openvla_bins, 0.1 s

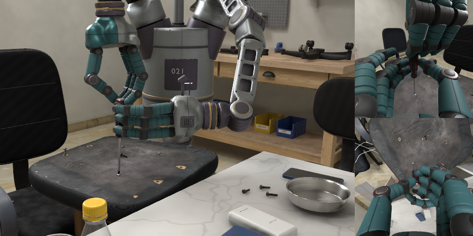R -183 -62 1264, 3 97 23, 89 -13 44, 8, tips 0 -7 222, 37 30 234, 0 30 234, -37 26 232. L -159 -6 1265, -100 0 -8, -8 -24 97, 24, tips 0 27 231, 37 -65 235, 0 -25 233, -37 -21 237. Camera 461, 1 -97 -25

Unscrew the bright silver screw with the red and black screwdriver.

128 128 128 128 128 128 0 128 128 128 128 128 128 128 128 128 128 128 128 128 128 128 128 128 128 12 128 128 128 128 128 128 128 128 128 128 128 128
